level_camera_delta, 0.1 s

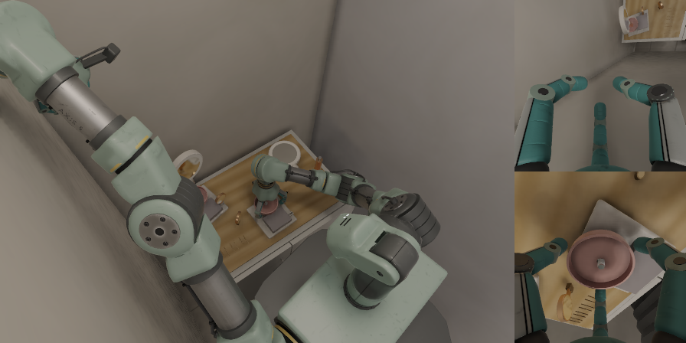R 13 1205 596, 0 100 -1, 56 -1 -83, 96, tips 0 -56 147, 49 28 146, -48 28 146. L -322 492 452, -13 89 43, 84 34 -43, 40, tips 0 28 147, 24 -14 146, -24 -14 147. Base. Camera 1265, -1 86 52, 100 2 0

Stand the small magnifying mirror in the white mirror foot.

R500492501501500501501t500500500i499500500m499501500 L500500500500500500501i500500500m500500500 B500500500
